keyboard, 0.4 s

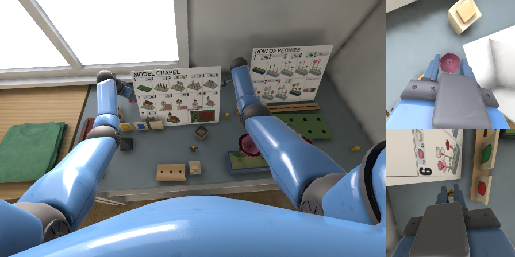R 285 720 634, 34 93 10, 25 1 -97, 18. L -342 726 606, 15 93 32, 90 0 -43, 50. Base. Camera 791, 0 87 49, 100 0 0

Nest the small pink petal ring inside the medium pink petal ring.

R> d4 r106 w23 i7 q2 j1 x17 L> a14 r63 s58 i1 q1 j3 x10
